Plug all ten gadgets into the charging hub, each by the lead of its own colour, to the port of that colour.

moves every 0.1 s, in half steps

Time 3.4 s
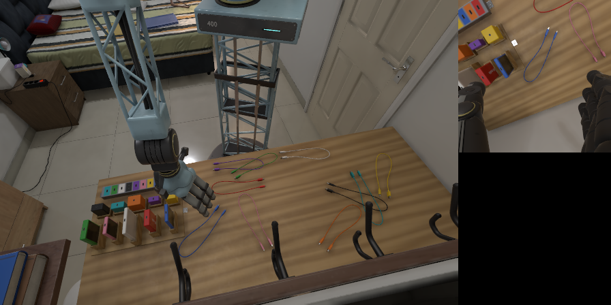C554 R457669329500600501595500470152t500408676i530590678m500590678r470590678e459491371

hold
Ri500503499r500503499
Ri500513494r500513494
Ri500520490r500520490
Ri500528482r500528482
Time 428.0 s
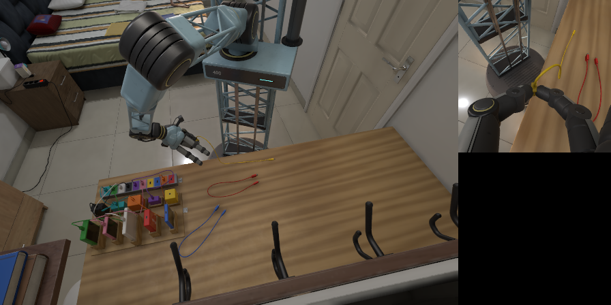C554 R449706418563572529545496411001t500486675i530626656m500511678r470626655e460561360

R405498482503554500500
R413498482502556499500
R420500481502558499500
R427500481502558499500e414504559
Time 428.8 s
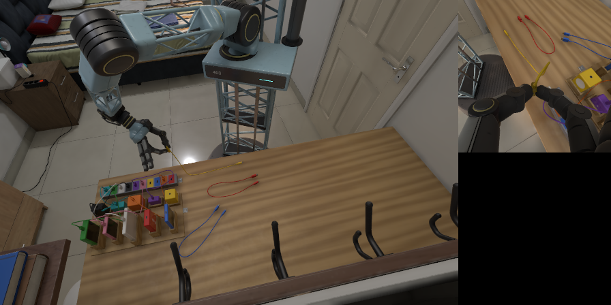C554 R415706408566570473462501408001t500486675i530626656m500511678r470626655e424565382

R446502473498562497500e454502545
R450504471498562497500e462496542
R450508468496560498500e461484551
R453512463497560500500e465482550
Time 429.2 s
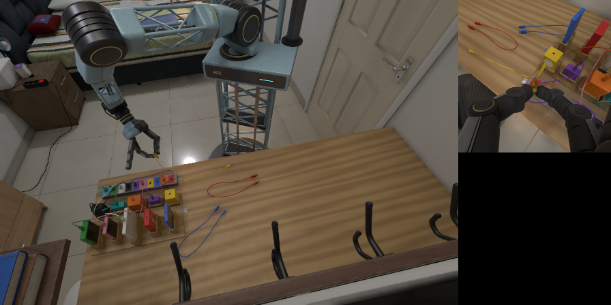C554 R403707401550568446426501433001t500486675i530626656m500511678r470626655e415564392

R457516457497562500500
R464524450497560500500
R470532445497558500500
R478540452498552501500
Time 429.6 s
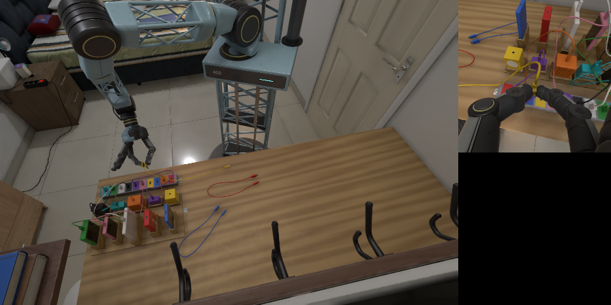C554 R393712391522566428404501471001t500486675i530626656m500511678r470626655e411563397

R485546461498540501500
R495546474498526501500
R501540484500514500500
R502522493
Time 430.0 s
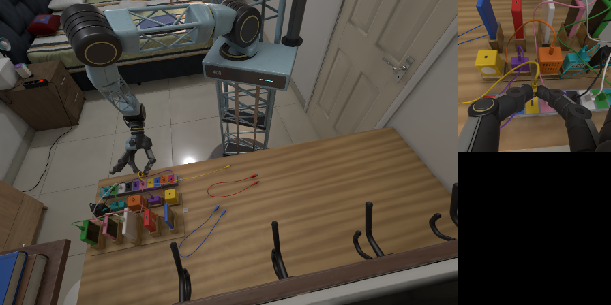C554 R390721386507566425400501492001t500486675i530626656m500511678r470626655e409569397

R503508498501502502500
hold
hold
hold
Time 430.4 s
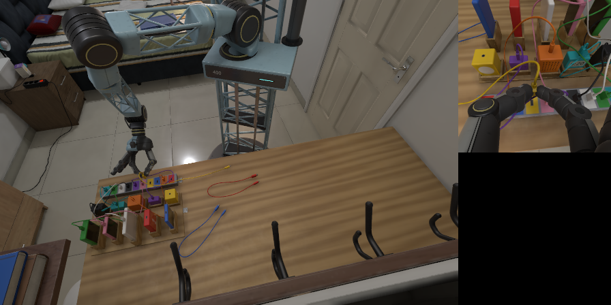C554 R390722385505566425400500493001t500486675i530626656m500511678r470626655e409570397

hold
R502500499
R503500498
hold
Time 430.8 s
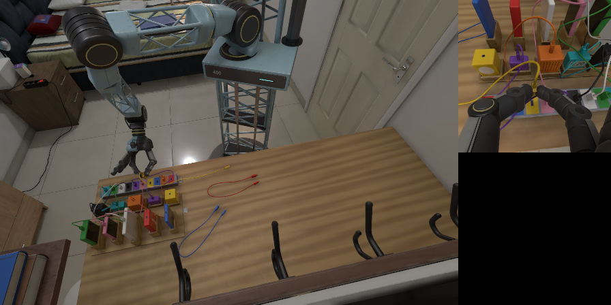C554 R391722385505566425400500493001t500486675i530626656m500511678r470626655e409570397

hold
hold
hold
R502508496
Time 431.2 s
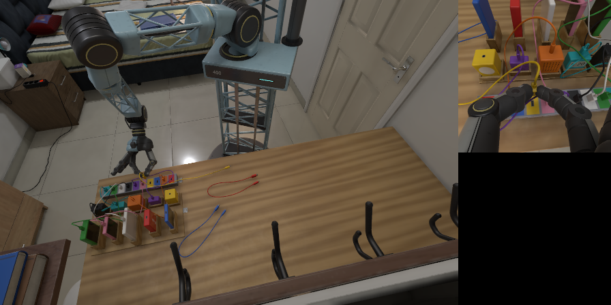C554 R391722385505566425400500493001t500486675i530626656m500511678r470626655e410570397

R504518492498500501500
R504532495496494505500e497538492
R501544502497490510500
R499546511498494507500
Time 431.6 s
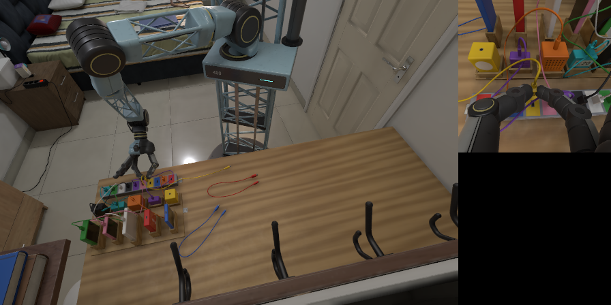C554 R391729384506565424401497489001t500486675i530626656m500511678r470626655e409577396

R495536519
R498520517
R499508506
hold
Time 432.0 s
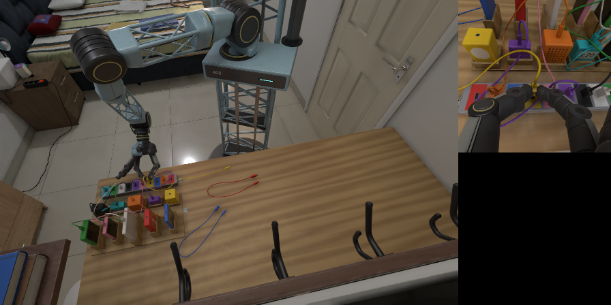C554 R391734387506565424401495488001t500486675i530626656m500511678r470626655e406583397

hold
hold
hold
R501498502501500502500
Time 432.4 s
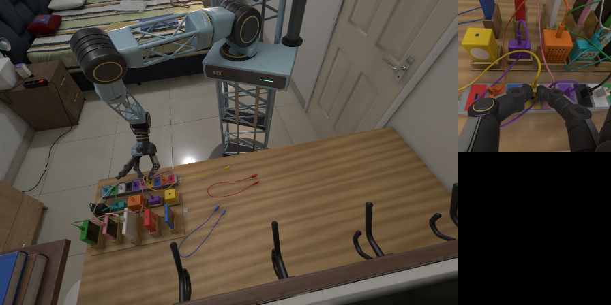C554 R391734387506565424401495488001t500486675i530626656m500511678r470626655e406583397

R501500504
R500508503
R498514501
R500514500
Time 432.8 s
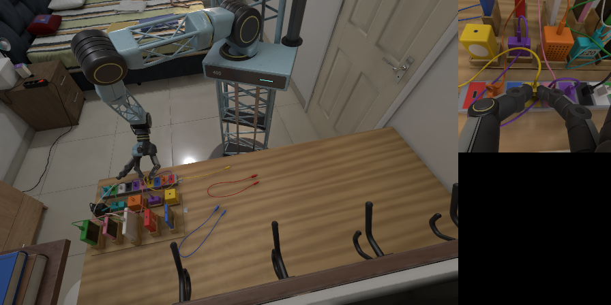C554 R391736387505565424401495488001t500486675i530626656m500511678r470626655e406584397

R501512502
R501510502
R500510500
R502508499
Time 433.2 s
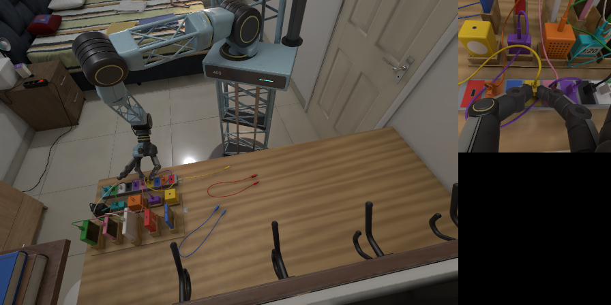C554 R391737387505565424401495488001t500486675i530626656m500511678r470626655e406586398

hold
hold
R500500497
R500494497
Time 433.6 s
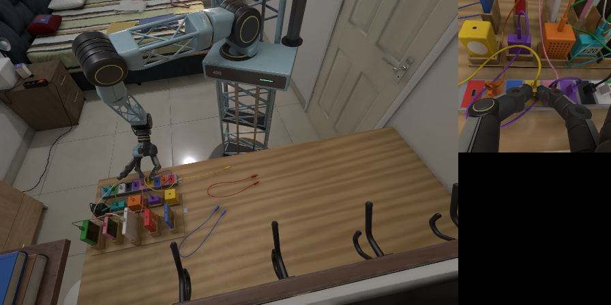C554 R391737387505565424401495488001t500486675i530626656m500511678r470626655e406585398

R500494497
R500496497
hold
R500502497
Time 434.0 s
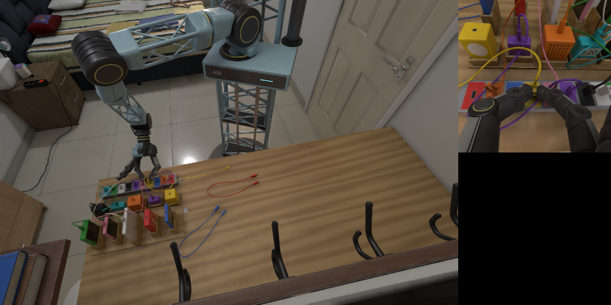C554 R391736387505565424401495488001t500486675i530626656m500511678r470626655e406584398

R502508499
R500512500
R500508500
hold
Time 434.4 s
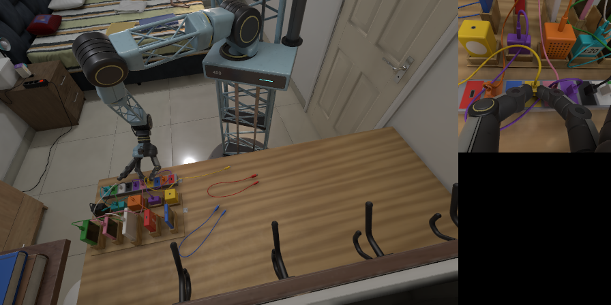C554 R391738387505565424401495488001t500486675i530626656m500511678r470626655e406586398

hold
R500510497
R500516497
R502518496
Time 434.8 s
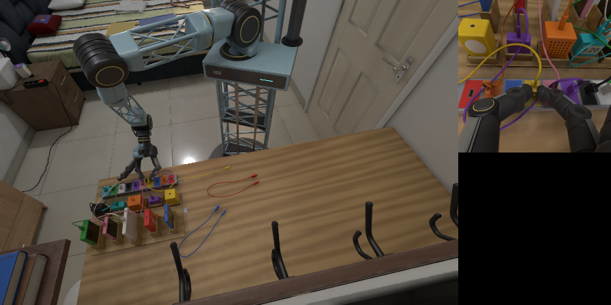C554 R391739387505565424401495488001t500486675i530626656m500511678r470626655e405587398

R501520494
hold
R501512494
hold
hold
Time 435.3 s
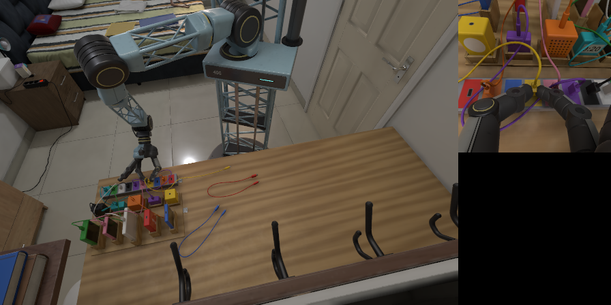C554 R391739387505565424401495488001t500486675i530626656m500511678r470626655e405588398

R500506497t500496501i500499501m500505500r500498501e507510489
R500502497t500495501m500506500e507500489
R500500500m500507500r500499501
R501496504t500496501
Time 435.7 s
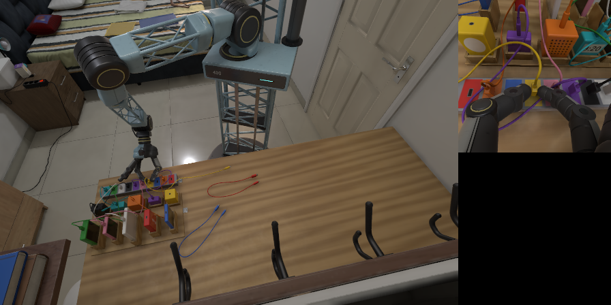C554 R391739387506565424401495488010t500482676i530625657m500515677r470625656e406588397

R500490510t500498501m500505502
R499484516t500501500m500501501
R499472521m500498501
R498460527m500497500
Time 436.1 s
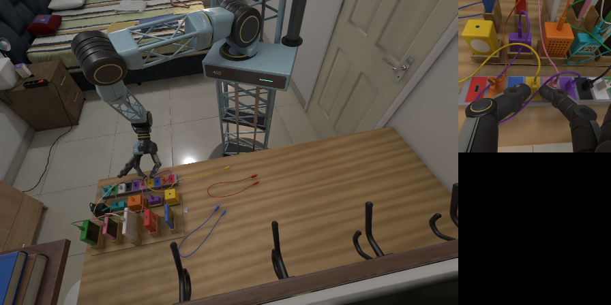C554 R391735391505565424401495489012t500482676i530625657m500517679r470625657e405585398

R498452524500498500500
R498450517
R500448513
R499450511
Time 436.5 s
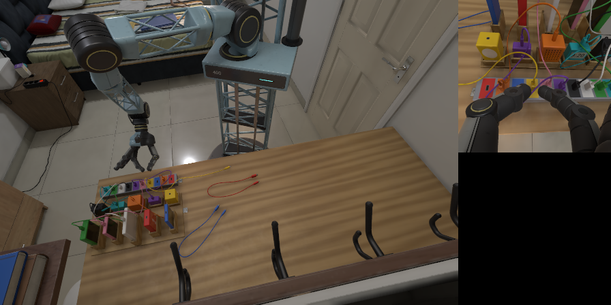C554 R390723395505565424401494488010t500482676i530625657m500516678r470625657e406575400

R499470508e504476502
R500490503e503496498
hold
hold
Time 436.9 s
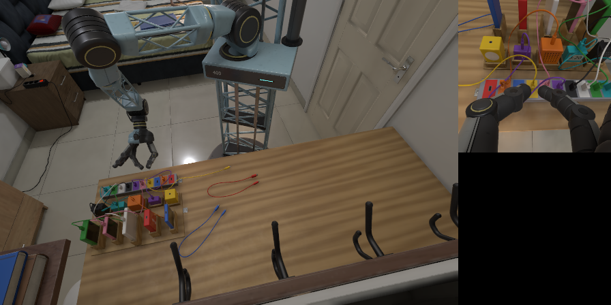C554 R390721395506565424401495488010t500482676i530625657m500515678r470625657e407572400

R500500500t500499500
Rt500489504m500511503
Rt500465508m500535507
Rt500444505m500559503
